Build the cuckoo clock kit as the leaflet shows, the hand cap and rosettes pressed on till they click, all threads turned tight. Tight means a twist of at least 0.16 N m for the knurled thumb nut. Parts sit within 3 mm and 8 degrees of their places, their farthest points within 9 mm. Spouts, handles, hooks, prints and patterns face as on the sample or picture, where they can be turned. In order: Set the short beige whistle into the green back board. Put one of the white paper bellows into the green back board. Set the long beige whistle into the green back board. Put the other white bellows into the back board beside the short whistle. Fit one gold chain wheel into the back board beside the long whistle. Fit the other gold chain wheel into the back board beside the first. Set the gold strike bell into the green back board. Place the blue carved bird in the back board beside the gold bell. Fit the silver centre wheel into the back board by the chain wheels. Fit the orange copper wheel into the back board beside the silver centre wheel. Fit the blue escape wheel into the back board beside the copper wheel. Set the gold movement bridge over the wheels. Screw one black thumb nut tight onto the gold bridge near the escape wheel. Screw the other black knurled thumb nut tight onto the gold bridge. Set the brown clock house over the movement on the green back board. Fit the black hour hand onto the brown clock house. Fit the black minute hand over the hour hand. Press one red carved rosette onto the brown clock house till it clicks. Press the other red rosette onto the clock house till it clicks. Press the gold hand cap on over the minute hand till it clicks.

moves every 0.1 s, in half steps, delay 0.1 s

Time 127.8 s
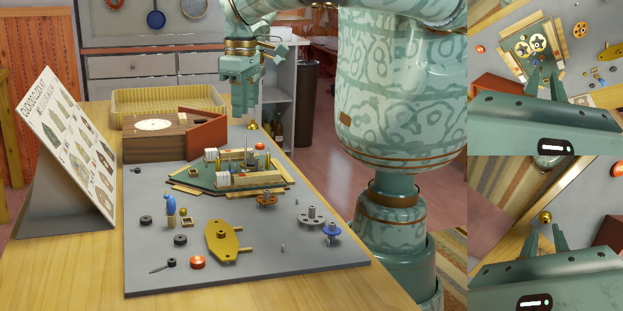C521 R516596604500600500467500405029e548515663 L502573498501600501461501408021e535503433

R500512500 L462504394499486502500
R500506500 L460504395497486500500
L462504397498486499500
L460504395500486500500
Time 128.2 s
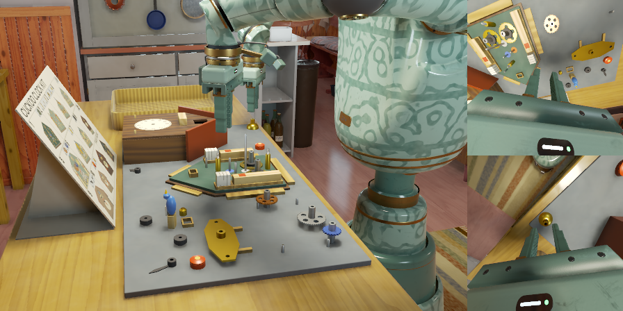C521 R516598604500600500467500406029e547515662 L495573479500600501469501405021e541504425

L460504395499488502500
L462504397499488502500
L467502412499488502500
L475502431497490500500
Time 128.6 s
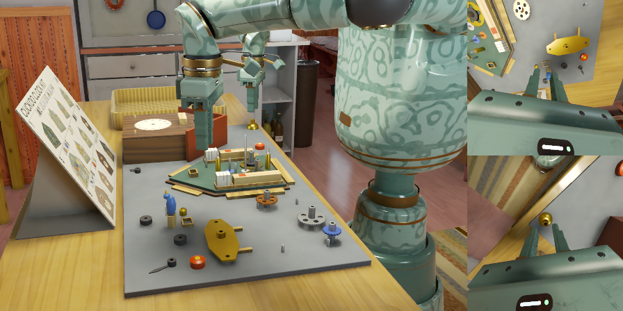C521 R516598604500600500467500406029e547515662 L485574454500600501480501402021e547507417

L485502459
L493502484499498502500
L500502497
hold
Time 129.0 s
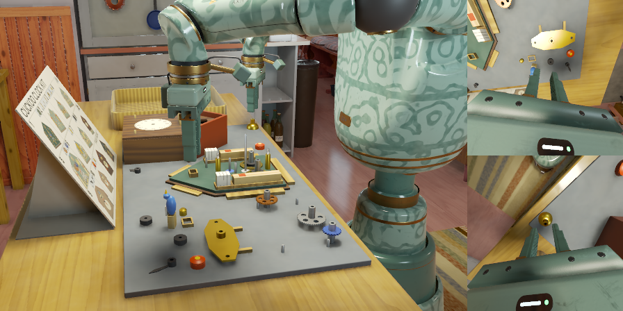C521 R516598604500600500467500406029e547515662 L482574446500600500483500401021e547508417

hold
R503518497
R503532497
R504538498e491514495
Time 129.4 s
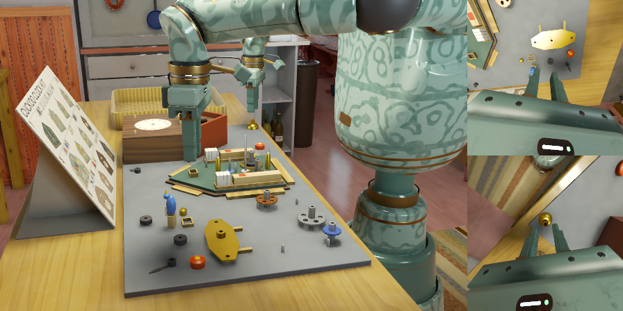C521 R516600604501600500467500405029e545516661 L482574446500600500483500401021e547508416

R501534498e494520495
R501526498
R500516500
R502510501
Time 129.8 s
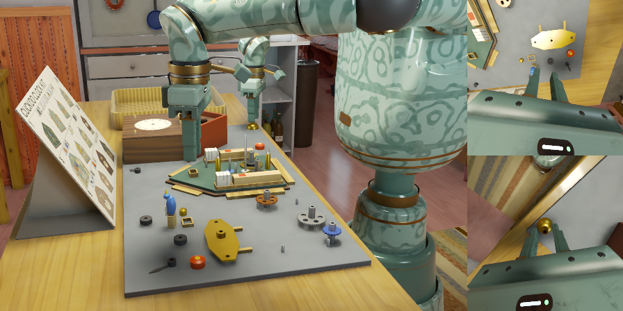C521 R516606604501600500467500405029e544518661 L482574446500600500483500401021e547508417

hold
hold
R500502500500500500471
hold
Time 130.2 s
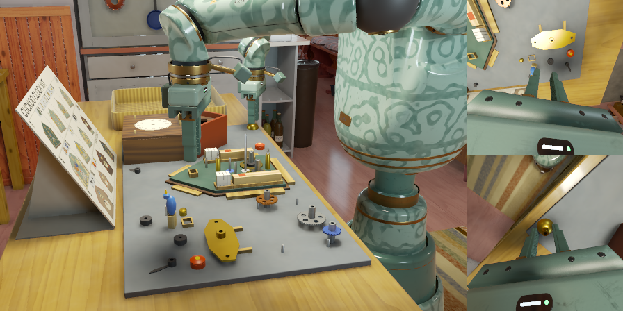C521 R516607604500600500467500406028e544519661 L482574446500600500483500401021e547508417

hold
hold
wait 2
R500478500
R500452500
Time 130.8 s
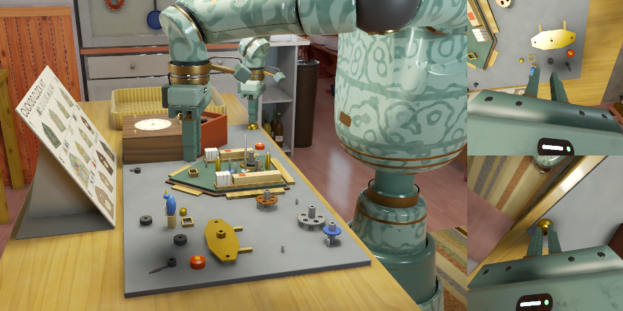C521 R516607604501600500467501406011e545518661 L482574446500600500483500401021e547508417

R500424500
R498406493
R489410470
R478426442
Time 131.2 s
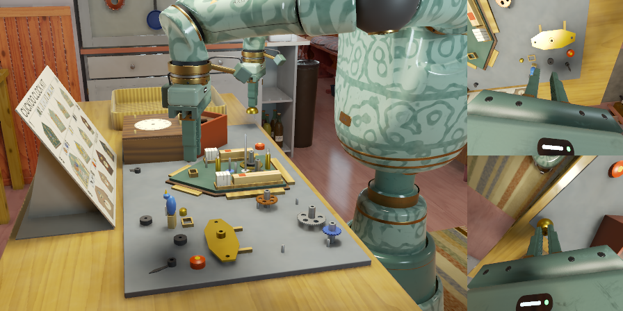C521 R516592603500600500467500405011e549516663 L482574446500600500483500401021e547508417

R466458416
R462486400e388476431
R462502394
R462504397
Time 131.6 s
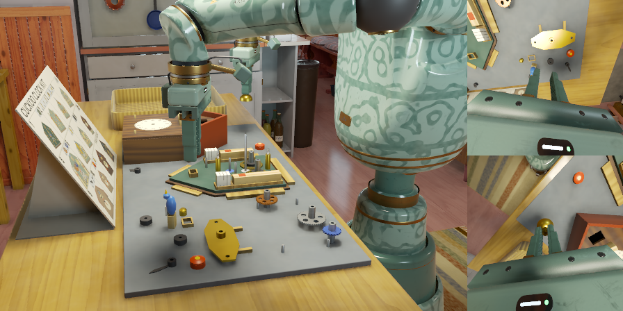C521 R509581585501600501467501405011e526511649 L482574446500600500483500401021e547508417

R462506397497500500500
R460506395
R460506395
R462506397
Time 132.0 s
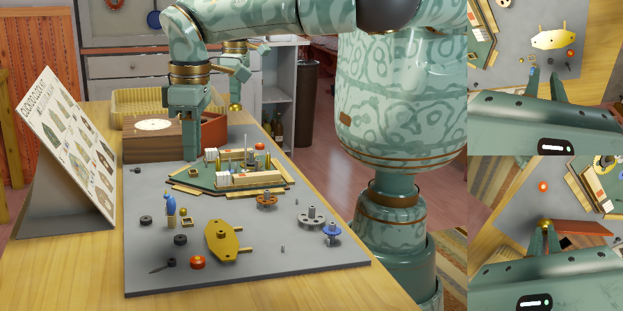C521 R500582563501600501467501405011e510511628 L482574446500600500483500401021e547508417

R462506397
R460506395
R460506395
R460508395
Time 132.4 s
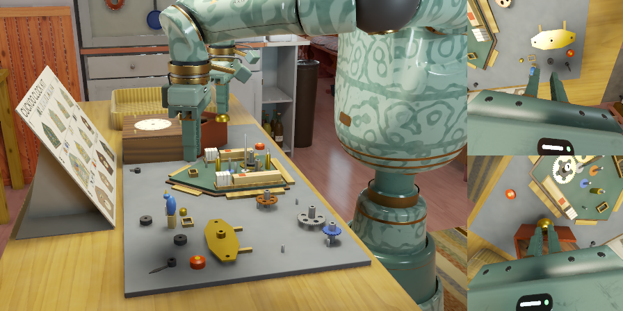C521 R492582541501600501467501405011e502513607 L482574446500600500483500401021e547508417

R462520402
R467536415
R479548448
R490550478
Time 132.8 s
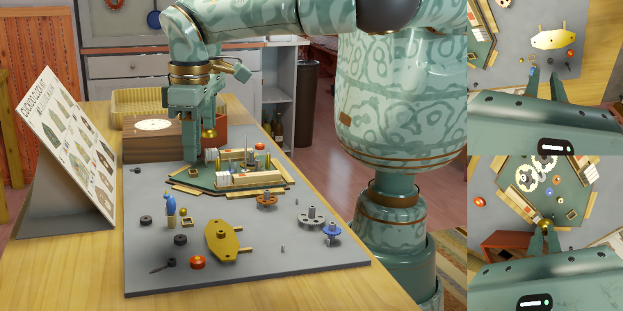C521 R485586523501600501467501405011e500516591 L482574446500600500483500401021e547508417

R497540497
R500526500
R500512500
hold
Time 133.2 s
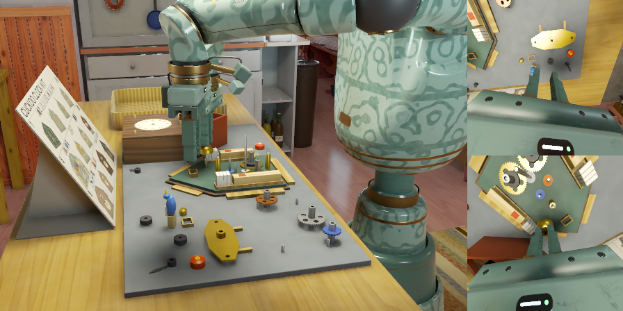C521 R483594520500600500468500405011e500521587 L482574446500600500483500401021e547508417

hold
hold
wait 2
R502508501
R502514501
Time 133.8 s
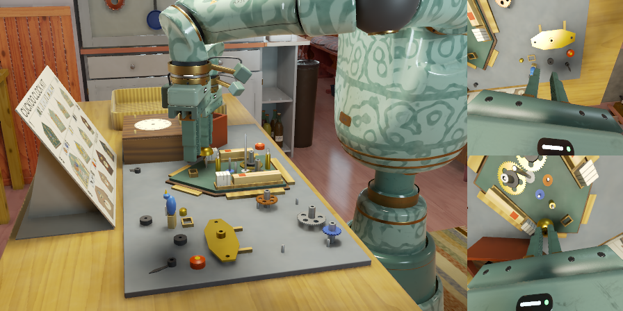C521 R483595520500600500468500405011e500521587 L482574446500600500483500401021e547508417

R502516501
R500516500
R500520500
R502522501
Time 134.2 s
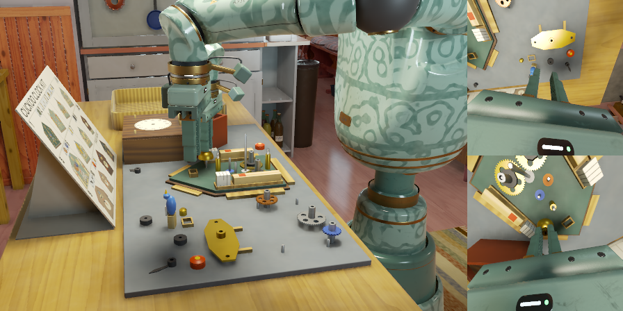C521 R483598520501600500467500405011e501523586 L482574446500600500483500401021e547508417

R500526503
R500530503
R500528500
R500522500
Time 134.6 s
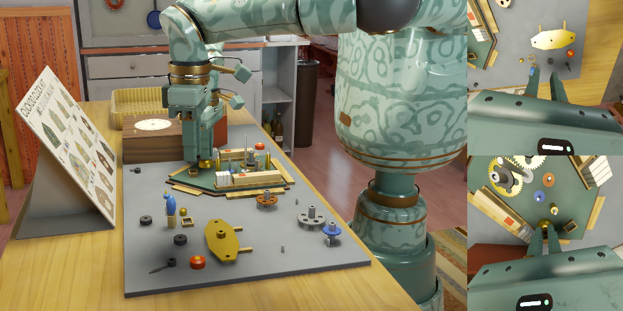C521 R483603520500600500467500405011e501526586 L482574446500600500483500401021e547508416

R502518501
R500522503
R500528503
R500532503
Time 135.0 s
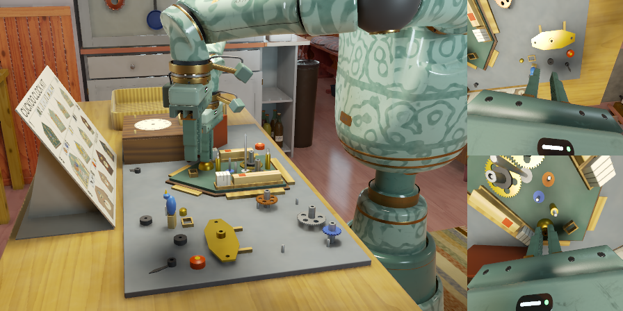C521 R483603520500600500468500405011e501527585 L483574446500600500483500401021e547508417

R500534503
hold
hold
hold
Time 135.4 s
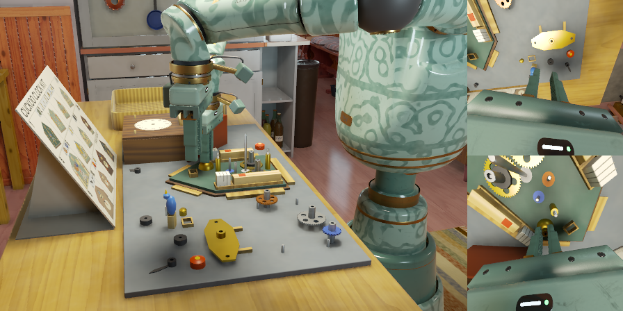C521 R483604520500600500468500405012e501527585 L483574446500600500483500401021e547508417

R500532503
hold
hold
R502532501
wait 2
R500516503
R500504503
R500500503
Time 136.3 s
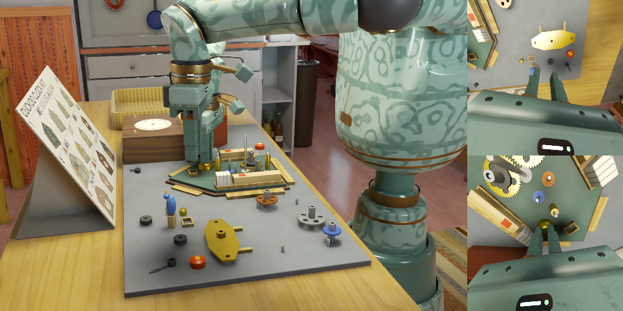C521 R483604520499600500468500405011e501527585 L482574446500600500483500401021e547508417

R502500501498502499510
hold
R502500501500500500500
hold
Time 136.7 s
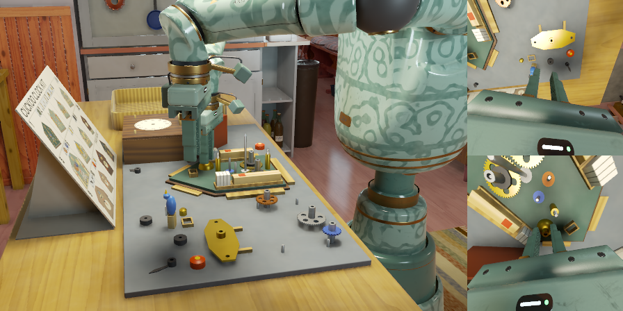C521 R483604520500600500467500406021e501527586 L482574446500600500483500401021e547507416

R500498500
R500480500
R499456504 L497504503500500500506
R489436522500506500500 L486514514
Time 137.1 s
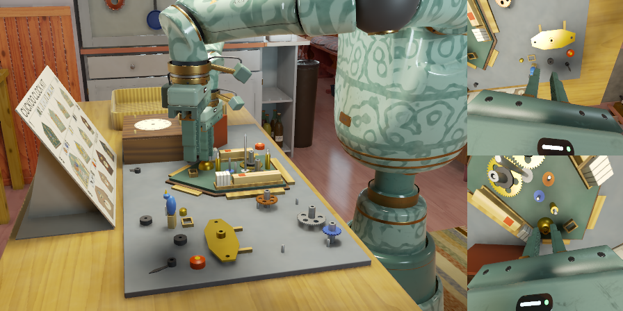C521 R483599521500600500467500406021e501524587 L482574446500600500483500401024e547508417

R478428544500512500500 L470526529501500498513
R463440568500518500500 L452540544
R454458585501522498500e504476572 L447550550
R452468590501522498500 L464548533
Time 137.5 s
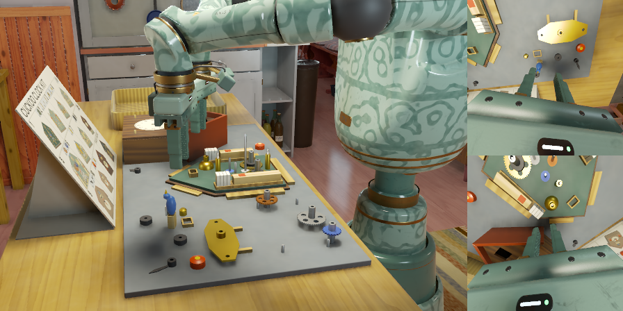C521 R478587531500600500458500409021e500516596 L474580453501600501483501401037e541511423

R452470593500524500500 L486540514
R454470592502524501500 L497528503
R455470590502524501500 L500520500
R452470590500524500500 L500514500
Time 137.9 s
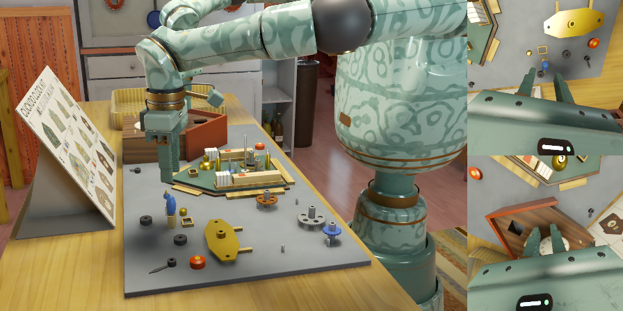C521 R466579553500600499441499419021e503512613 L471588456501600501483501401037e536517430

R456472586501522498500
R465478570503518500500
R477486546502512501500
R489494522
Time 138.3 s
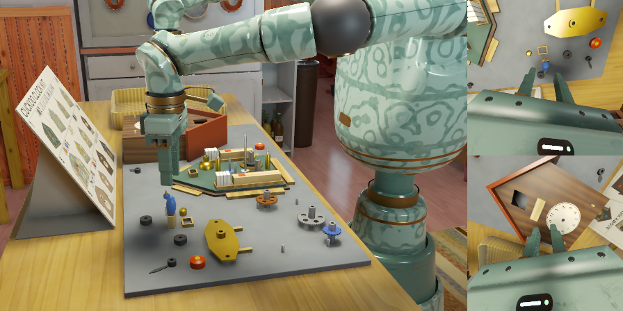C521 R459574567500600500431500427021e506509620 L471588456500600501483501401037e536517430

R496498507500502500500
hold
hold
hold
hold
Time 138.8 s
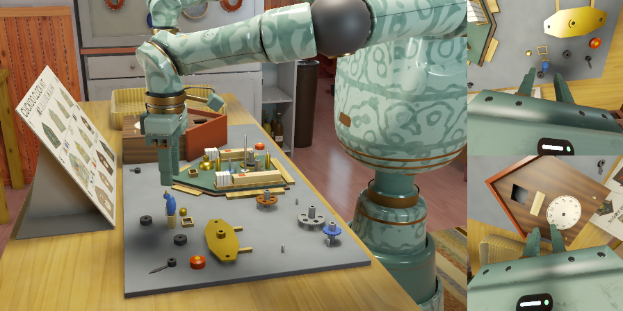C521 R458573569500600499430500429021e506509621 L471588456500600501483501401037e537517430

L500520500500494500500
L499540502500488500500
L500554500500490500500
L502558501
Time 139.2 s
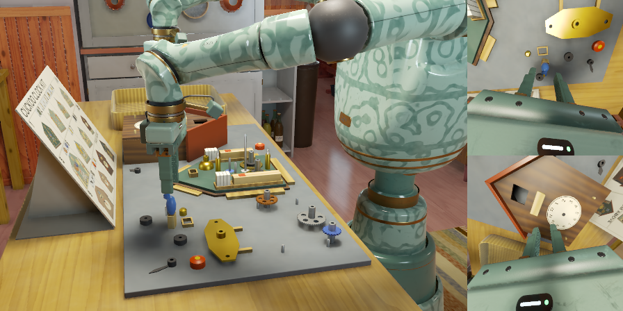C521 R458573569500600499430500429021e506509621 L471595456501600501489501401037e536521431

L502560501
L502558501
L500544500
L500530500
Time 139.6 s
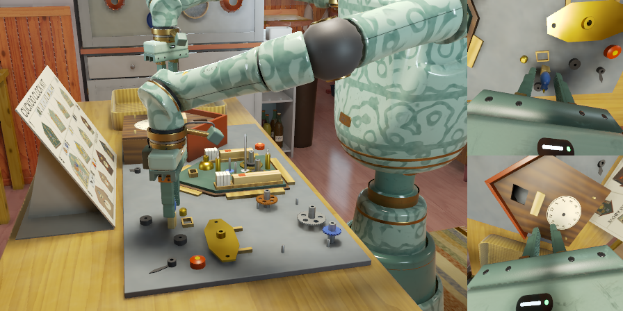C521 R458574569500600499430500429021e506509621 L471606456501600501489501401037e535528434

L500516500
L501508498
hold
hold
L502502501500500500463
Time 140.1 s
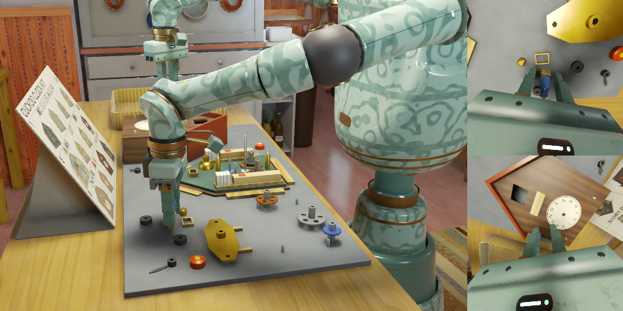C521 R458573569500600499430500429021e506509621 L471608456500600501489501401037e535529435

hold
hold
hold
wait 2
L500478500e500478494
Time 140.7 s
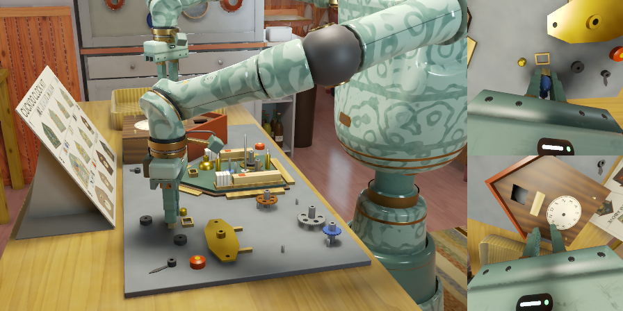C521 R458574569500600499430500429021e506509621 L471608456500600501489501401017e535529435

L502452504e499462489
L503432524500496500500
L508430552500492500500
L511450580500486500500
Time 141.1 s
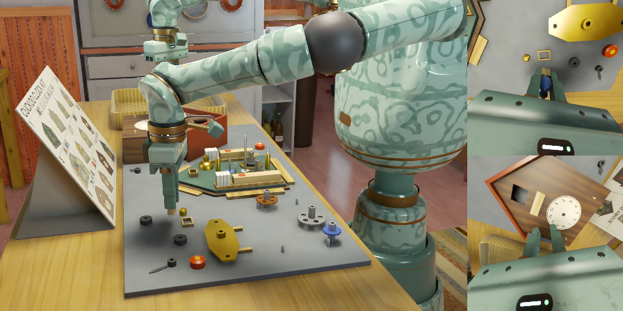C521 R458573569500600499430500429021e506508621 L471599458500600501490501400017e535523433

L514474601501484498500
L515488609501482498500
L516490611500482500500
L516490611500482500500e475476560
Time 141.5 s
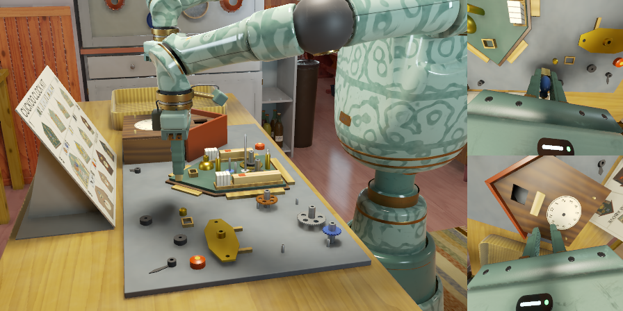C521 R458574569500600499430500429021e506509621 L473592477501600501502501400017e532517439

L516494608500482500500e477480564
L516506605500484500500
L513522593502486501500
L509536560502490501500
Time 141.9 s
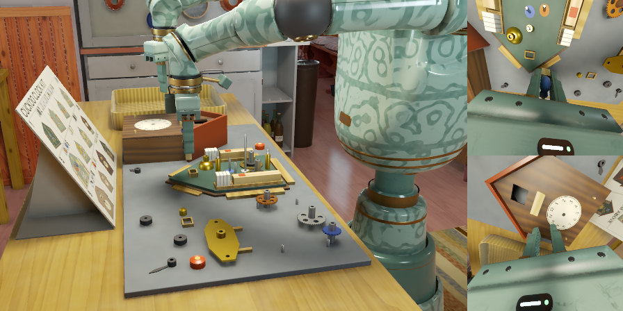C521 R458574569500600499430500429021e506509621 L477591503501600500516500401017e526515456

L505544525
L502538507
L500524500
L500512500500500500500
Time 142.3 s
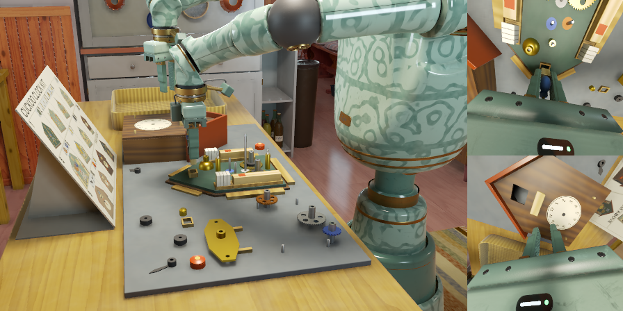C521 R458574569500600499430500429021e506509621 L478598509500600500519500402017e525520459

hold
L501502498
L501502498
hold
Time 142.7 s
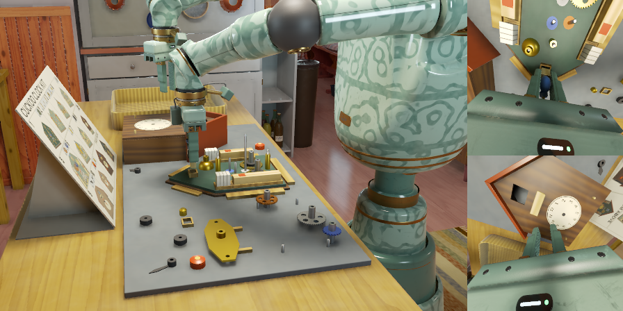C521 R458573569500600499430500429021e506509621 L478600509500600500519500402017e525521460

hold
L500508500500498500500
L498514499500496500500
L498518499
L500518500
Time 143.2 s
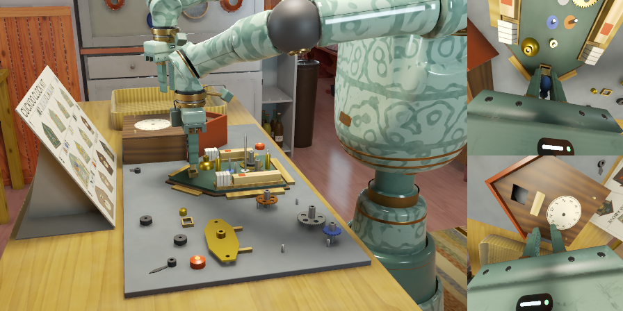C521 R458574569500600499430500429021e506509621 L478602508501600500521500402017e525522460

L503516500
L501518498
L500520500
L500518500
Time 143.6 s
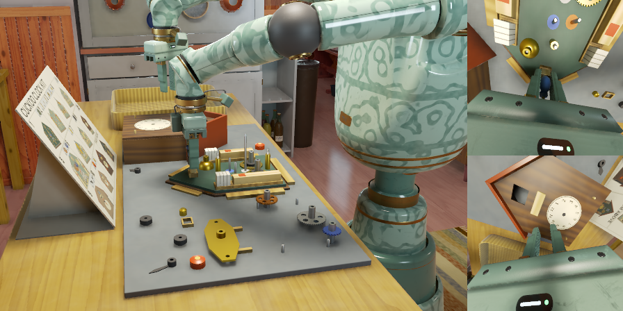C521 R458574569500600499430500429021e506509621 L478604508501600501521500402017e526524461

L501520498
L501524498
L501530498
L501534498
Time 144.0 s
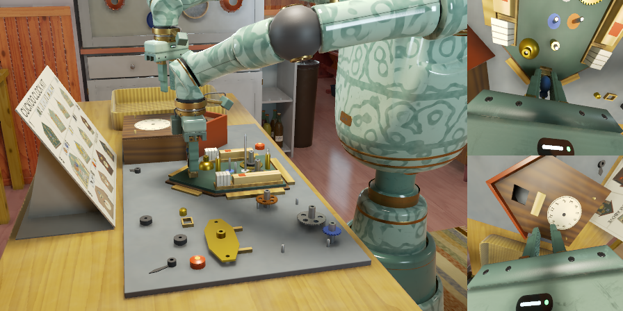C521 R458573569500600499430500429021e506509621 L478605509500600501521501402017e526525461

L501536498
hold
hold
L501520498
L501506498
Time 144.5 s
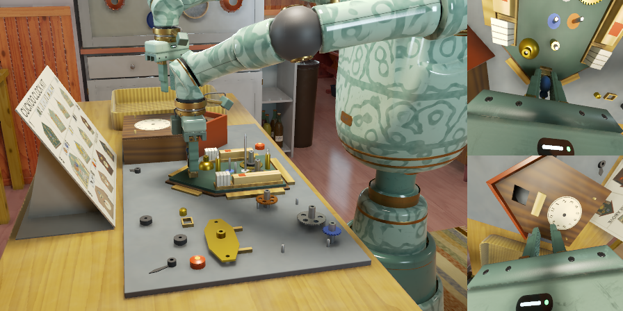C521 R458573569500600499430500429021e506509621 L478605509500600500521500402017e526525461

L501502498
L501502498500498500511
hold
L500502500500500500500
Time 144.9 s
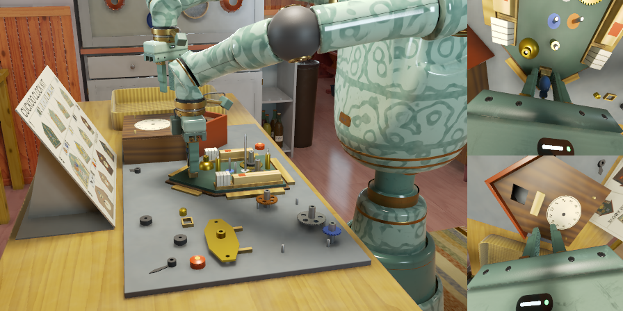C521 R458573569500600499430500429021e506509621 L478605508501600501522500402028e526525461

hold
L502498501
L502476501
L501450498
